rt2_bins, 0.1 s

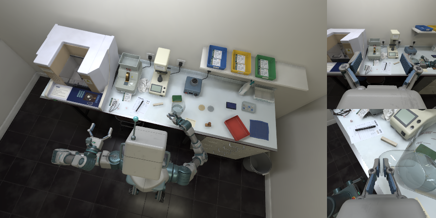R 498 -62 131, 46 67 -57, 84 -54 4, 8. L 187 314 535, 100 -2 -7, -3 -100 -3, 96. Base. Camera -35 -48 1496, 39 3 -92, 20 -98 5

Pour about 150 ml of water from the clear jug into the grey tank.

0 120 128 142 128 128 128 255 128 128 128 128 128 128 0 128 128 128
